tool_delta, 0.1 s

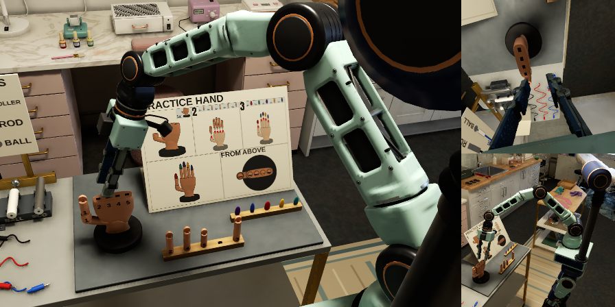R -236 675 721, -33 93 -14, 40 0 -92, 36. Base. Camera 901, 3 63 78, 100 -5 0

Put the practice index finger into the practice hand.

R539527492501501505500 B500500500
